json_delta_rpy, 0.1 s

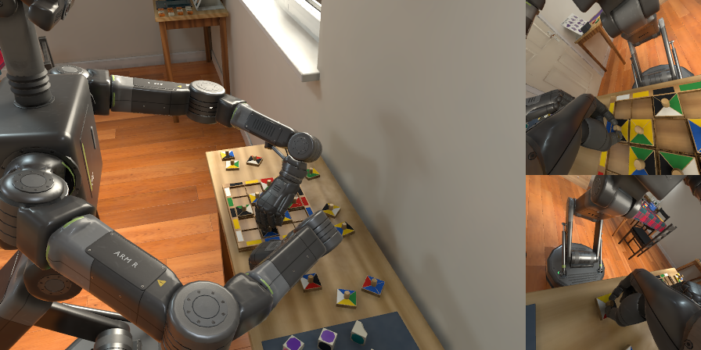R 415 -197 27, 0 0 -100, -71 70 0, 1, tips 15 35 125, 15 60 126, 6 43 74, -10 40 66, -21 39 60. L 466 -16 35, 0 0 -100, 86 52 0, 3, tips 15 -35 125, 16 -61 125, 7 -45 65, -10 -42 58, -22 -41 52. Base. Camera 275 -806 781, 17 79 -58, 97 -22 -1

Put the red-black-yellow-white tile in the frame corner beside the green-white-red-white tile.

{"right": {"position": {"x": -0.1, "y": 0.1, "z": 5.1}, "grip": 0.00, "thumb": {"thumb_x": 1.0, "thumb_y": 3.5, "thumb_z": -1.9}, "index": {"index_x": 1.0, "index_y": -3.7, "index_z": -1.7}, "middle": {"middle_x": 0.1, "middle_y": 0.0, "middle_z": -1.1}}, "left": {"position": {"x": 0.1, "y": -0.1, "z": 3.6}, "grip": 0.06, "index": {"index_x": 0.1, "index_y": -1.5, "index_z": -0.2}}}
